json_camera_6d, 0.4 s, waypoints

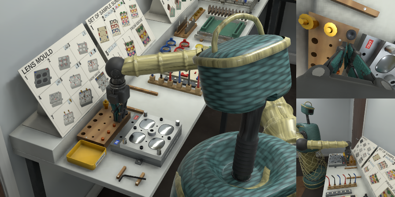R -118 71 1705, 1 81 59, 91 24 -34, 5. Base. Camera 1115, -1 -81 -59
{"arm": {"position": [-0.118, 0.071, 1.705], "rotation": [0.413, -0.541, 0.732, 0.910, 0.241, -0.336], "gripper": 0.005}, "base": [0.000, 0.000, 0.000]}

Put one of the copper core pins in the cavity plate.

{"arm": {"position": [-0.117, 0.051, 1.690], "rotation": [0.414, -0.541, 0.732, 0.910, 0.241, -0.336], "gripper": 0.000}, "base": [0.000, 0.000, 0.000]}
